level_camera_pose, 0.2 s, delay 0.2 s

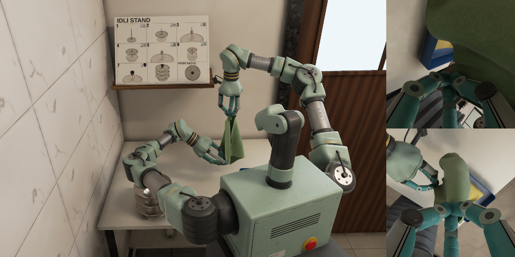R 140 601 1139, 0 100 1, 98 0 18, 0, tips 0 -6 147, 6 3 145, -9 6 148. L 118 806 1082, 80 57 -17, 46 -41 79, 0, tips 0 5 148, 6 -4 148, -9 -7 148. Base. Camera 959, -1 51 86, 100 2 0
R535650535500600501598500518000t500500500i500500500m500500500 L530701520580557483546459579000t500500500i500500500m500500500 B500500500

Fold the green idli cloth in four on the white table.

R532654534494600502598505520004t500513491i485492489m519488487 L513695518570572494542466584012t500482489i481511486m520513486
